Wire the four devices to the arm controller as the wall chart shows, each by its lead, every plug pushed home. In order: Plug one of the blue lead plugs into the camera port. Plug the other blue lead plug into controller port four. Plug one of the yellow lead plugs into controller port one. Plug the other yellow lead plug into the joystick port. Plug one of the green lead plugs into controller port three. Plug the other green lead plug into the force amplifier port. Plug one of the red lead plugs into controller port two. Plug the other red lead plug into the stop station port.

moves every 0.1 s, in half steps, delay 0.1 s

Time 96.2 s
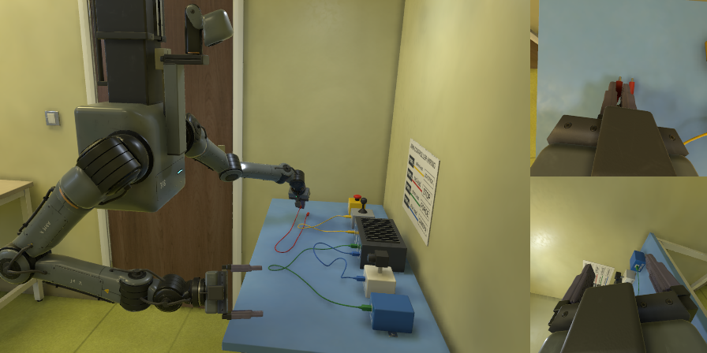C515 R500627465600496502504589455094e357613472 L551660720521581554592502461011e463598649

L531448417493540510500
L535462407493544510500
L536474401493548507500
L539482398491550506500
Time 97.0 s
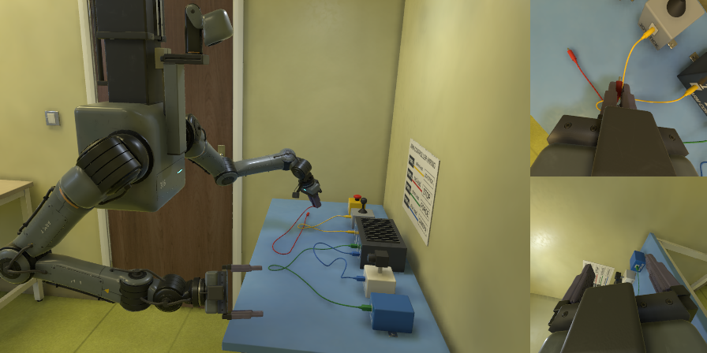C515 R500627465600496502504589455094e357612472 L565651680543586527548504412011e461603647

L544502397496554495500
L544506397497552493500
L548512399498550489500
L550516403499548487500
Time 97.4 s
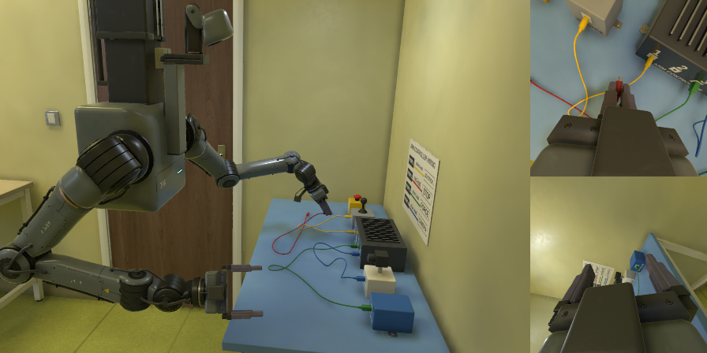C515 R500627465600496502504589455094e357612472 L575652658554584506511501401011e463605643

L546522420499538487500
L541528441500528490500
L532528464499518494500
L524524483499508497500
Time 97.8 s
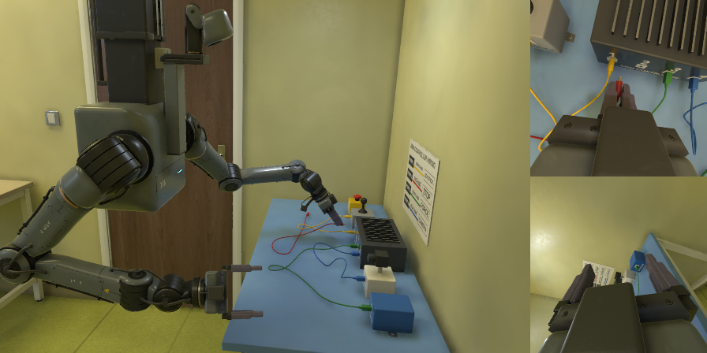C515 R500627465600496502504589455094e357612472 L583657644559580493488500401011e468607639

L513514495
hold
hold
L500508490
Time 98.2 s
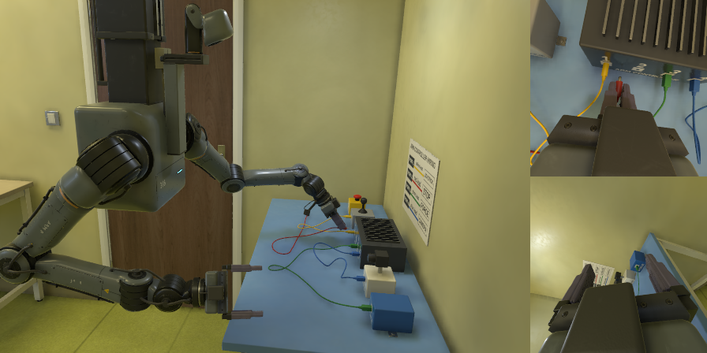C515 R500627465600496502504589455094e357612472 L585659643560580493487500401011e469607638

L501518477
L505526465
L507528461
L510522468
